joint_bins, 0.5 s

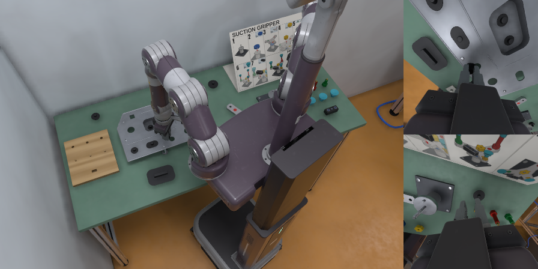R joints 56 46 32 83 1 19 -67, 283 -514 104, 0 1 -100, 17 -98 -1, 21. L joints -4 43 27 110 4 1 31, 369 165 110, 0 0 -100, 51 -86 0, 11. Torso joints 890. Base. Camera -344 530 1365, 42 -33 -85, -62 -79 0

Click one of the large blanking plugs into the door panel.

140 160 110 117 128 125 117 58 113 127 135 121 119 130 164 1 125 128 128 128
